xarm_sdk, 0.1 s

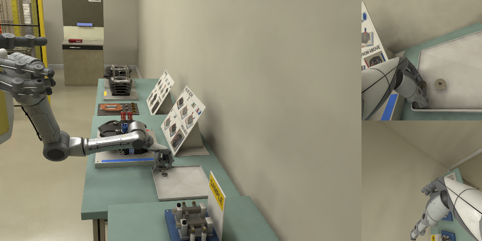R 528 -142 673, 67 74 -5, 66 -63 -40, 104, tips 9 -10 133, 25 112 135, 7 113 135, -11 113 131. L 378 702 7, 16 -7 -98, -56 -83 -3, 11, tips 16 -31 122, 18 -70 124, 6 -47 75, -11 -44 67. Base. Camera 989 -608 790, -36 87 -35, 92 40 5
right.set_servo_cartesian([528.4, -141.7, 672.9, -96.6, -66.1, -36.3])
right.set_gripper_position(850)
right.move_thumb(8.8, -10.0, 133.1)
right.move_index(24.9, 112.2, 134.9)
right.move_middle(6.5, 112.7, 135.3)
right.move_ring(-11.4, 113.1, 131.3)
left.set_servo_cartesian([377.9, 702.0, 7.2, -178.3, -10.0, -34.6])
left.set_gripper_position(93)
left.move_thumb(16.4, -30.5, 122.0)
left.move_index(17.9, -69.5, 123.9)
left.move_middle(6.4, -46.8, 75.2)
left.move_ring(-10.8, -44.4, 66.7)
base.move(0.0, 0.0, 0.0)

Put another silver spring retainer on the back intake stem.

right.set_servo_cartesian([528.5, -141.7, 672.9, -96.5, -66.2, -36.4])
left.set_servo_cartesian([377.7, 701.7, 14.2, -178.3, -10.0, -34.6])
left.set_gripper_position(67)
left.move_thumb(16.4, -32.5, 121.9)
left.move_index(18.0, -66.9, 123.3)
left.move_middle(6.4, -46.8, 74.8)
left.move_ring(-10.8, -44.5, 66.3)
